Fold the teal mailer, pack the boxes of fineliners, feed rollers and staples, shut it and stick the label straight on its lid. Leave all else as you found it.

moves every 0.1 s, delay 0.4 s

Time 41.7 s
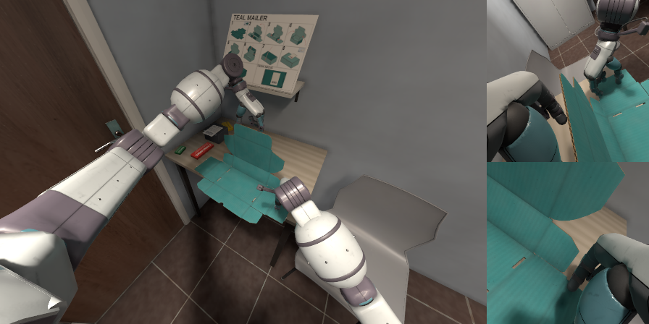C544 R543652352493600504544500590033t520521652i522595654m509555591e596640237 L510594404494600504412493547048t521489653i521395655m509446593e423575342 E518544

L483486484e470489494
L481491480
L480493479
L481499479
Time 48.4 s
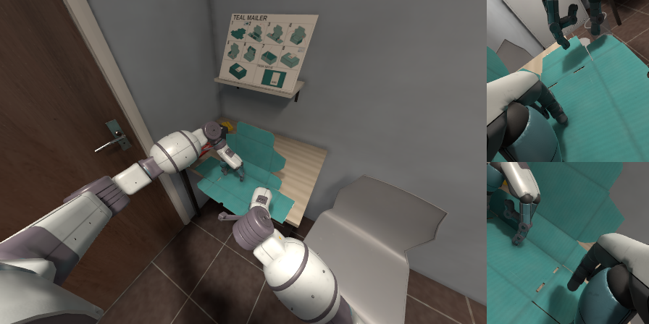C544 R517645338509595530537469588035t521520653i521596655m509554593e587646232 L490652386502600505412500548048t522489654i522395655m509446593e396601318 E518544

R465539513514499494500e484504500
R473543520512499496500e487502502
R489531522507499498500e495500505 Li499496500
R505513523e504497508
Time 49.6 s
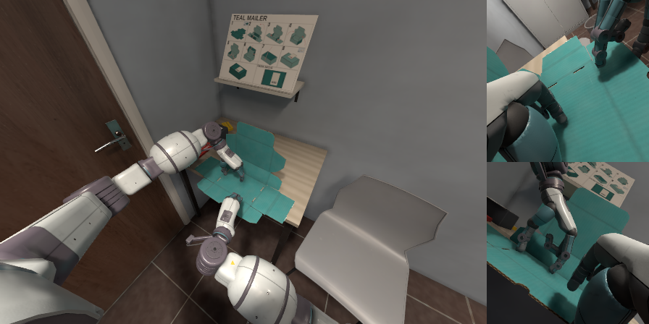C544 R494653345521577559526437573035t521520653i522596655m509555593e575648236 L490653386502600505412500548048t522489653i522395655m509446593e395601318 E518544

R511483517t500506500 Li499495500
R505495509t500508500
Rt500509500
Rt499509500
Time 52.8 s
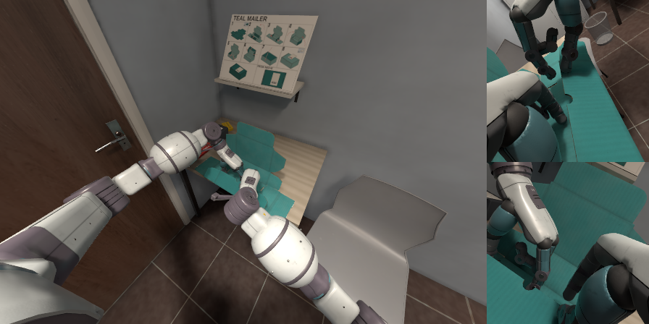C544 R509642364505591542535459584000t523547652i523577655m509554591e580642248 L491653386503600506412500547048t521489653i521395654m509446593e396601318 E518544

R502514505t497493500
R503514505t497496500
R503514505t498499500 Lt502503500
R503515505t498501500
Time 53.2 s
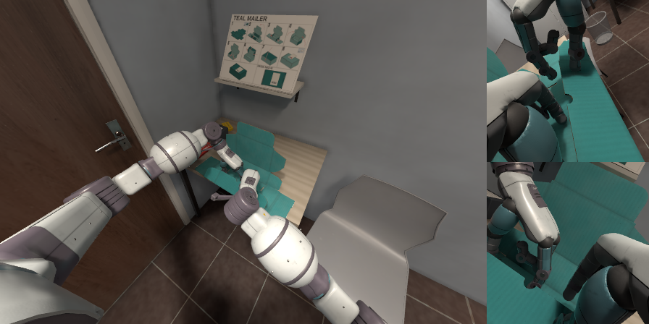C544 R509643364504591541535460585015t521530655i523577655m509554592e580642248 L491653386502600506412499548048t522489654i521395654m509446593e396601318 E518544

R503515506t498502499 Lt503503500
R503515506t498503499
Rt498504499 Lt503503500
Rt498506499
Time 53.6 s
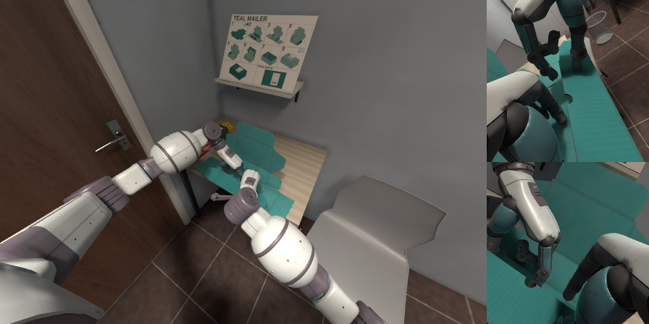C544 R509643364504591541535461585016t521530655i523577655m509554592e580642248 L491653387502600506412499548048t522489654i521395655m509446593e396601318 E518544

Rt498506499
Rt498507499 Lt503503500
Rt499508499
R504511508t499505499i500504500
R504502509t499501499i499508500 L500525502i499492500
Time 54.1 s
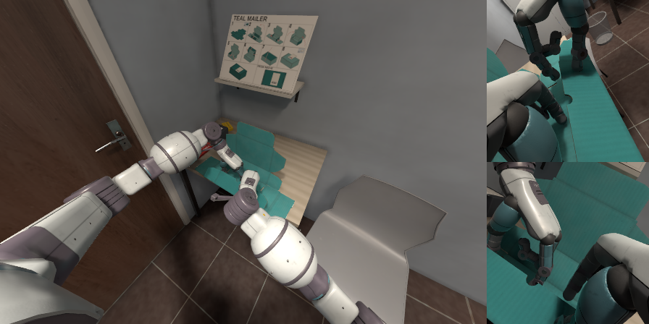C544 R509644364504591540535461585013t521532654i523577655m509554592e580643247 L491653387503600506412500548048t522489653i521395655m509446593e396601318 E518544

R502493508t499497499i499511500
R498488502502500499500t499494499i498511500
R492489494503500499500t499491499i498510500e498500500
R487493487503500498500t500492499i499506500e497502498 Lt502504500
R486496485503500497500t500493500
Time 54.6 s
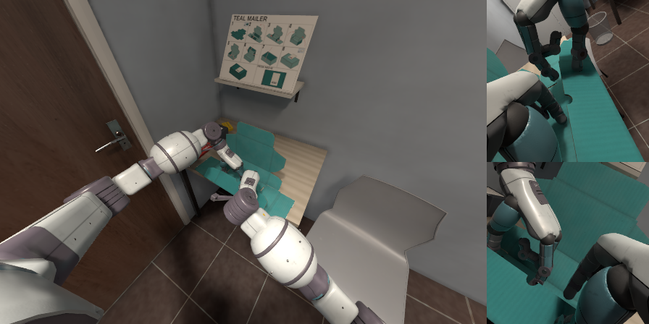C544 R509643364504592540535461585016t521531654i523581654m509554592e580643247 L491653387503600506412500548048t522489653i521395655m509446593e396601318 E518544

R484501483502500496500
R486502484502500497500t501498500
R495494487498500504500t501502500 Li498492500
R506484491494499513500t501503500e503502494
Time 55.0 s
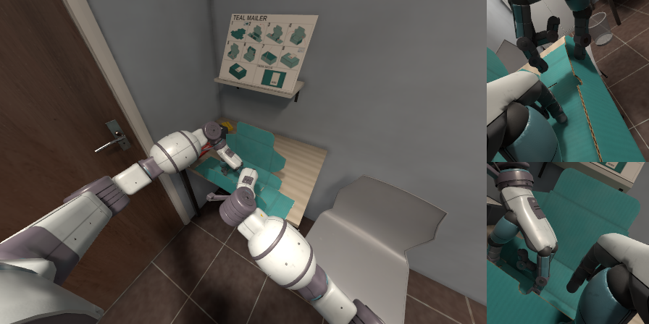C544 R506638361506590543535458584031t520522653i521593655m509554592e578643248 L490653386503600505412500548048t523489653i522395655m509446593e396601318 E518544

R518482490492499518500e511501489
R527489486492501519500e516504479
R535497481493503519500e519506467 Li498493500
R539502478494504519500e522507459 Lt501505501
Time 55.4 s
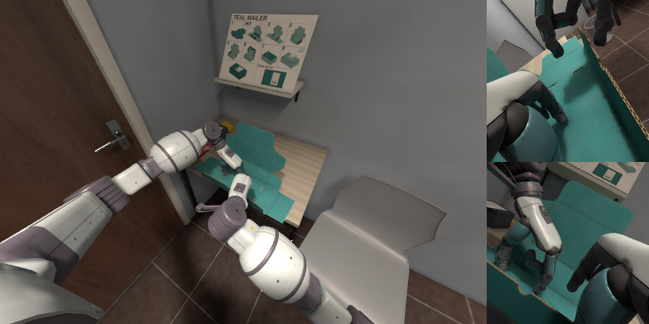C544 R501636353507589545534455583035t521519653i521594655m509554592e575645244 L491653386503600505412500548048t523489653i522395655m509446593e396601318 E518544

R542505477494505519500e525505454
R540505478495505517500e523503456 Li497492499
R526504488497503511500 L500526502t501502500i499494499
R510504497 Lt500494500i500503500m500500498
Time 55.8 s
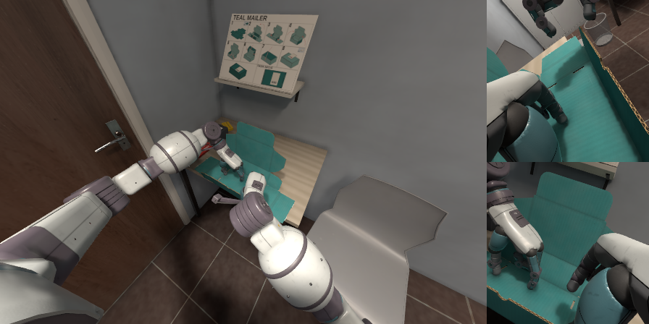C544 R510630346484592536544474586033t521521653i521594655m509554592e581646236 L490653386503600505412500548048t523489653i522395655m509446593e396601318 E518544

Lt500486499i501511500m500501496
Li501512500
Lt499490500i500509500m500500496
Lt499493500i500507500m500500496
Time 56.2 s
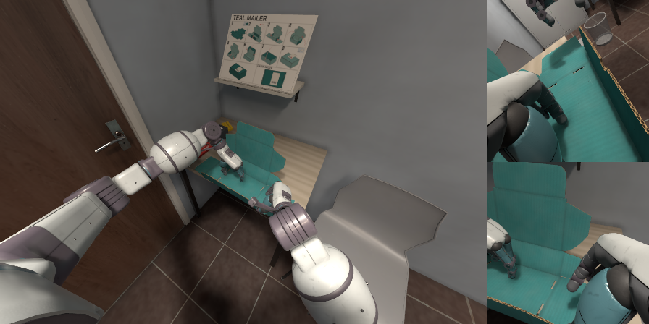C544 R523630336465588533553490584033t521521653i521594655m509554592e590647220 L490652386502600505412500548048t522490654i521396655m509446593e395601318 E518544

R500504505 Lt499495500i500505500m500500496
R500505506 Lt499496500i500504500m500500496
R501505507 Lt499496500i500503500m500499498
R501504506 Lt499497500i499502501m500499500
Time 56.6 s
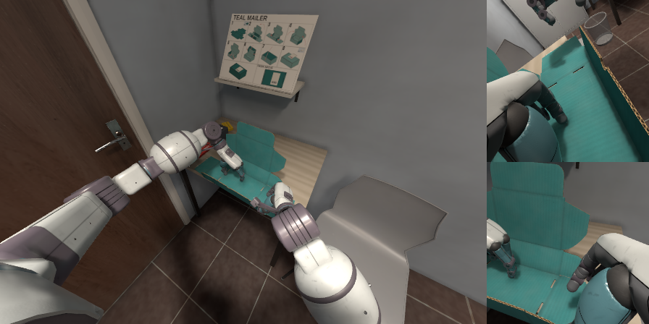C544 R524630336464588532553490584033t521521653i521594655m509554592e590647220 L491653386503600505412500548048t522489653i522395655m509446588e396601318 E518544

Lt499498500m500500503
R500503504 Li499501501m500500504
Lm500500504
R499506502499501501500 Lm500500503
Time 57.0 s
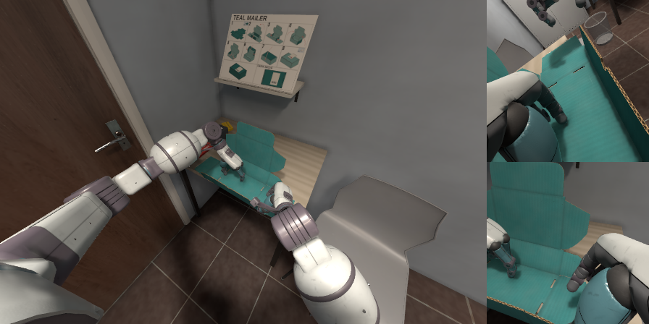C544 R524631337465588532553490584033t521521653i521594655m509554592e590647220 L491653386502600505412499547049t522490653i522395654m509446584e396601318 E518544

R493516493497507506500 Lt499499500m500500502
R492525486496511510500 Lm500500502
R505527492497508511500
R519522506500502509500e514498475
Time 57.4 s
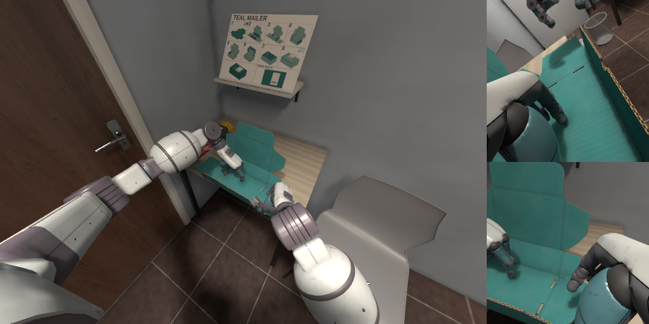C544 R524631337465588532553490584033t521521653i521594655m509554592e590647220 L491653386503600505412500548049t522490653i522395654m509446587e396601318 E518544

R517518520503497507500e520494488 Lm500500501
R502516525505495506500e510496497
R482515523505497505500e493502501
R475514518504499504500e483506502
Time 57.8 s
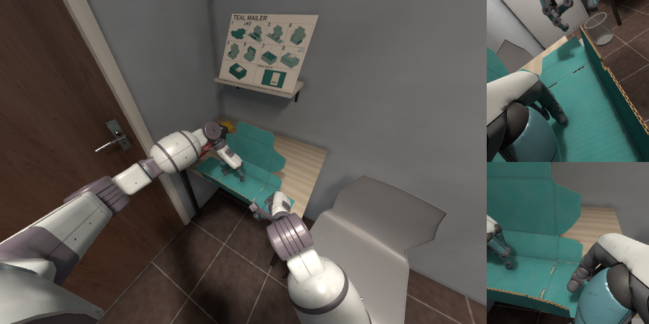C544 R522638332458585533562500578032t521521653i521594655m509554592e584651210 L491653386503600505412500548049t522490653i521395654m509446590e396601318 E518544

R488509516502500503500
R508505517
R517502520
R515503522 L500525502
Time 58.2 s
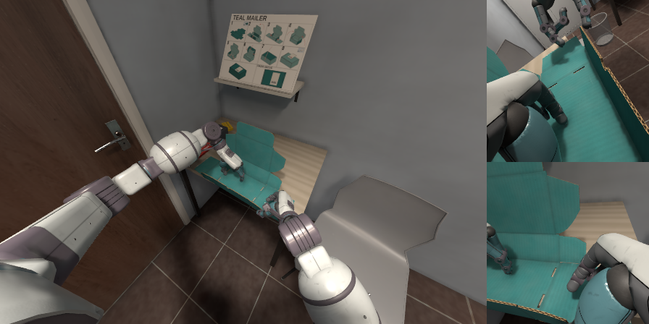C544 R523644340450579536558501581032t521521653i521594655m509554592e588650208 L490653386503600505412500548049t522490653i522396654m509446591e395601318 E518544

R510503525
R505502527
R499503527t501502501e498497522
R495502526t502503501
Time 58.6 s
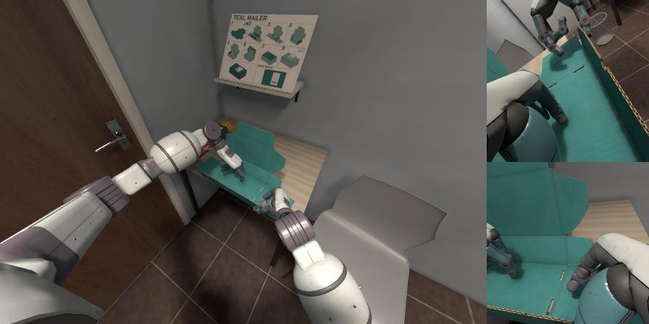C544 R523645345448576537558500581033t521521653i521594655m509554592e587650210 L490653386503600505412500548049t522490653i522395654m509446591e395601318 E518544

R490503524
R486503522t503503500
R482503518
R479503514
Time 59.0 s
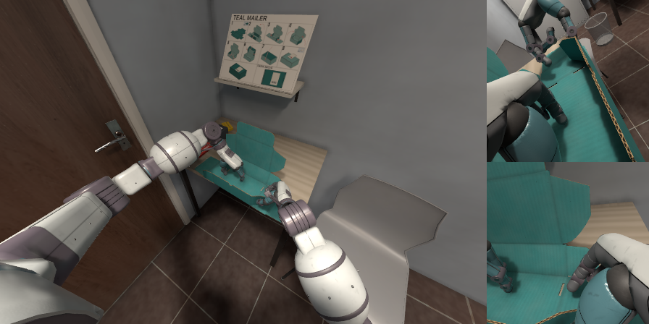C544 R525645355447577537558501581033t520521653i521594655m509554592e587648220 L491653386503600505412500548049t522490653i522396654m509446591e396601318 E518544

R476504509t502501500e485502511
R479503506t502500500e495499511
R487503504e501498507
R499503503t501498500
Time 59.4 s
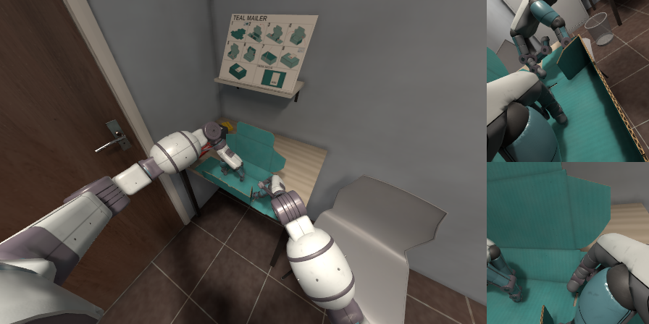C544 R520645362447577537558500581031t521523653i521594655m509554592e582649225 L491653386503600505412500548049t522490653i522396654m509446591e396601318 E518544

R515504500
R528503496t499497500
R534503491501501499500
R532503487502503498500e522498475
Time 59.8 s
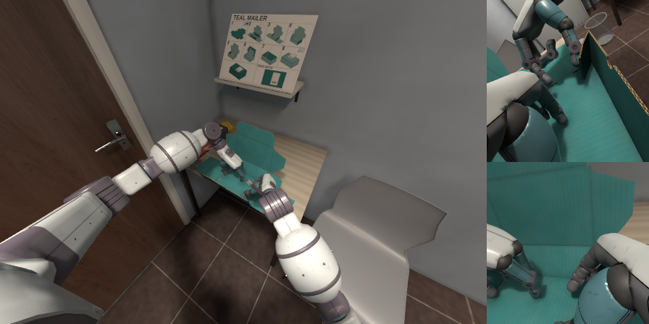C544 R512645363448577538558500581030t523524653i521594655m509554592e579649229 L491653386503600505412500548049t522490653i522395654m509446591e396601318 E518544

R529504483503504497500t499499500
R528504482504504497500t499500500
R528504481504504497500
R526503483504504497500
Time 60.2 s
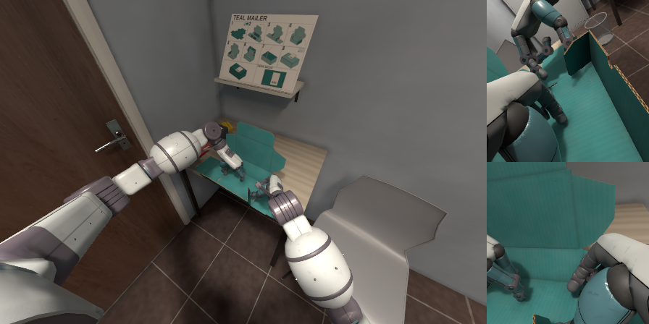C544 R521645361448577538559500581032t523522653i521594655m509554592e585648225 L491653386503600505412500548049t522490653i522395654m509446591e396601318 E518544

R516503491502503498500
R505504499
hold
R500504504
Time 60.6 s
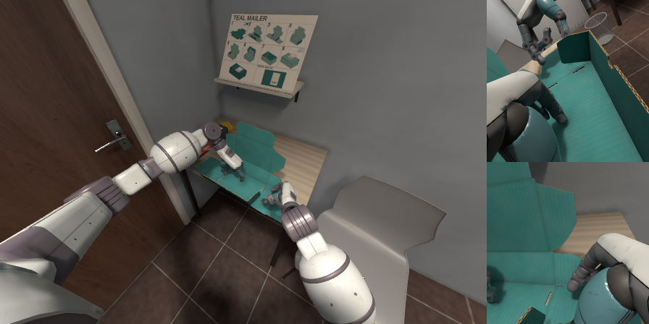C544 R533645353454576545563492577032t522521653i521594655m509554592e592648212 L491653386503600505412500548049t522490653i522395654m509446591e396601318 E518544

R502503506e504499503
R510503514e509497509
R518503522e512495514
R522503527e512493516
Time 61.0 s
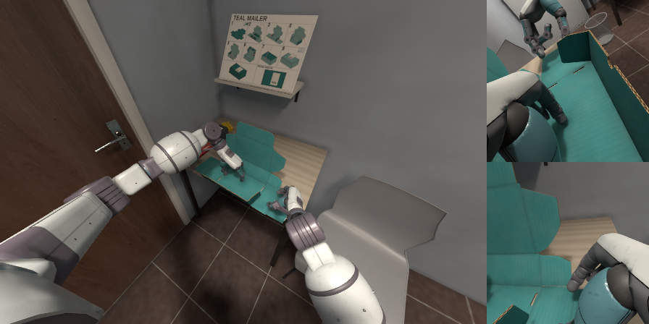C544 R537646349456576548565489575032t522521653i521594655m509554592e593648207 L491653386503600505412500548049t522490653i522395654m509446591e396601318 E518544

R522504528e511493516
R521504528e510493517
R516504528e506495518
R501502527e495499521
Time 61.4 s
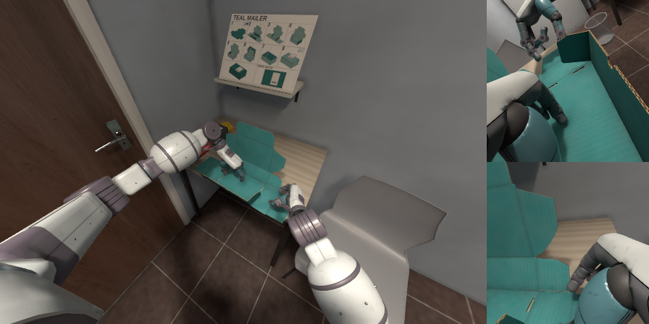C544 R540645353456576548565489575032t522521653i521594655m509554592e596647210 L491653386503600505412500548049t522490653i522396654m509446591e396601318 E518544

R485503525e485503523
R475504523e479505522
R476503518e479505518
R483502504e487504504
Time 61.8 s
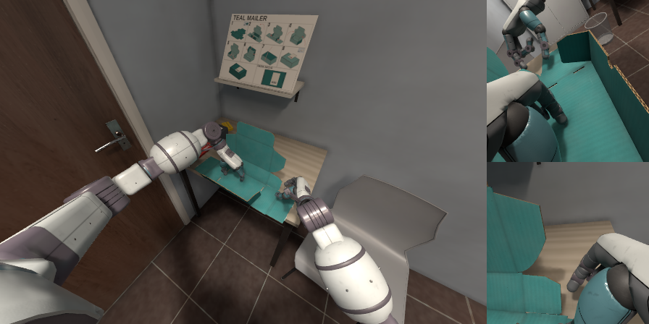C544 R548646363456576548565490575032t522521653i521594655m509554592e600644217 L491653386503600505412500548049t522490653i522396654m509446591e396601318 E518544

R490503489e495505490
R491503483e497505484
R488504484e494505485
R483503488e491505490
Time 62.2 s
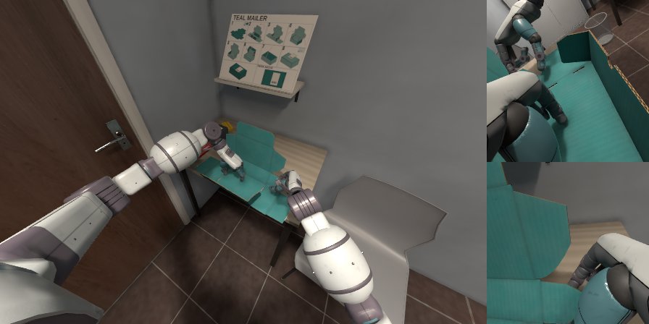C544 R541646371456576548565490575032t522521653i521594655m509554592e593645226 L491653386503600505412500548049t522490653i522395654m509446591e396601318 E518544

R480504491e488505494
R478504497i500498500e485506499
R477503502e483505504
R476504507i501497500e483504508
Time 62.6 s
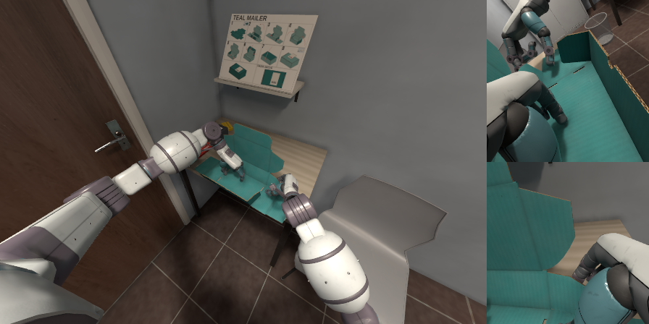C544 R536646365456576549565489575033t522521653i521596655m509554592e590647221 L490653386503600505412500548049t522490653i522396654m509446591e395601318 E518544

R478503512i500497500e483503512
R481503516e484501515
R483503520e488499519
R487503524i500498500e498495524
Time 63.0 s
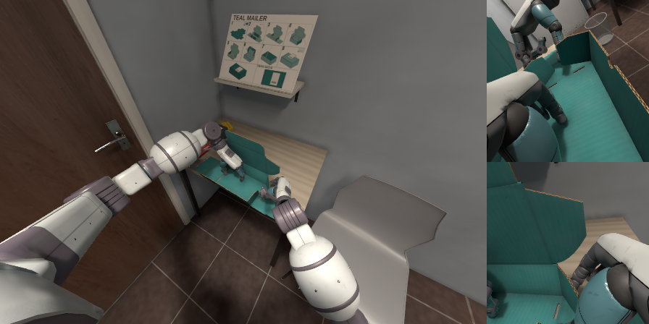C544 R528646362456576548565489575033t521522653i521596655m509554592e585649220 L490653386503600505412500548049t522490653i522396654m509446591e396601318 E518544

R492503524i500499500e500495522
R496503516e500497513
R500504506i500501500
R507503493
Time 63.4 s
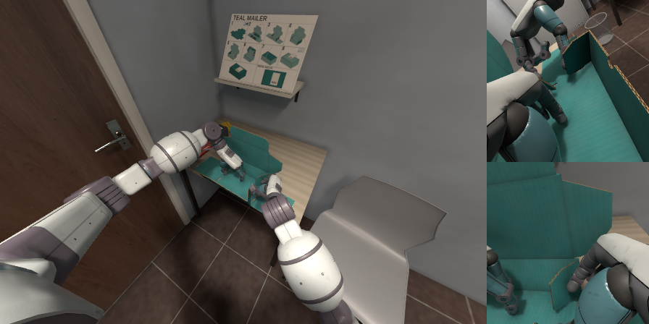C544 R520646366456576548565489575031t521522653i521593655m509554592e579650226 L491653386503600505412500548049t522490653i522396654m509446591e396601318 E518544

R513503484i500502500
R515503479
R514503478e516500476
R513503478i500501500e516499477
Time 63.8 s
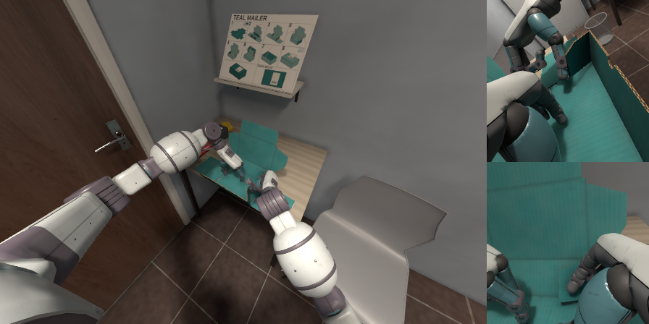C544 R518646371456576548565490575031t521522653i522592655m509554592e579648231 L491653386503600505412500548049t522490653i522395654m509446591e396601318 E518544

R513503478e516499476
R513502478e514499476
R512501481e513499478
R507502489e508499487
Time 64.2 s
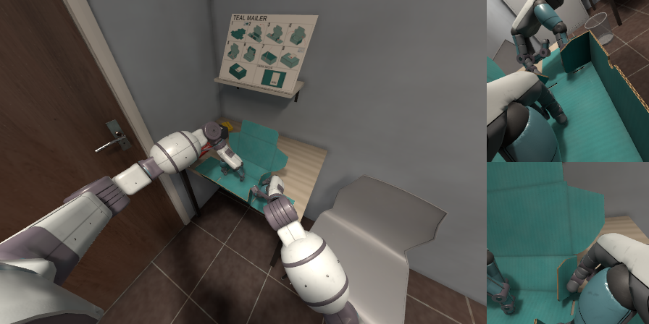C544 R523646362456576548565489575031t521522653i522594655m509554592e584649223 L491653386503600505412500548049t522490653i522395654m509446591e396601318 E518544

hold
hold
hold
hold
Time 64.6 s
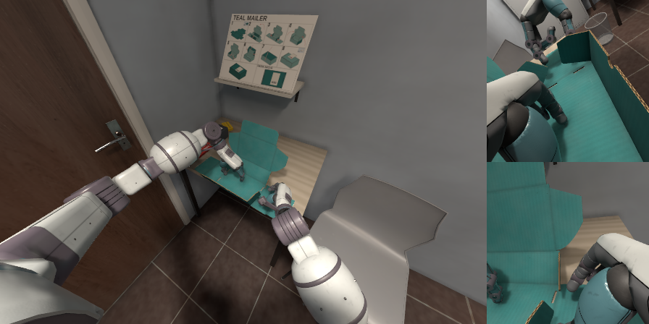C544 R528645352456576549565489575032t521522653i522594655m509554592e590649213 L491653386503600505412500548049t522490653i522396654m509446591e396601318 E518544

R501505489504503498500 L497511500501497504500i500499500
R502507474509505496500 L494497497501495507500t500502501i500496501m500500501
R502508464512507494500e488505442 L491485495502491511500t500509501i500491501
R503505462512507494500 L489475492503488514500t500512500i500490500m500500502
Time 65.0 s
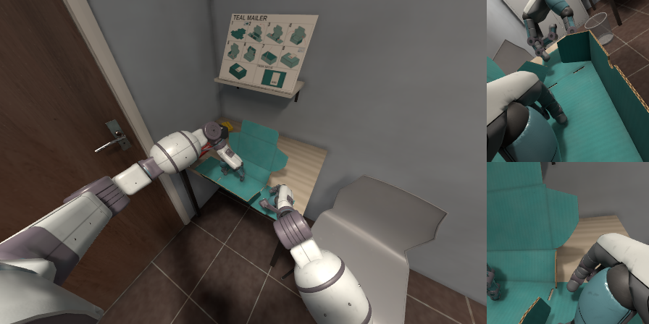C544 R529645351456576548565489575032t521522653i522594655m509554592e591648212 L491653386503600505412500548049t522490653i522396654m509446591e396601318 E518544

R502505460512507494500 L488471491503486515500
R502507461512507494500e480497440 L488473492503486515500
R502508463513507494500e479495441 L490479493502485513500
R502510464512507494500e479492444 L492486492501483509500
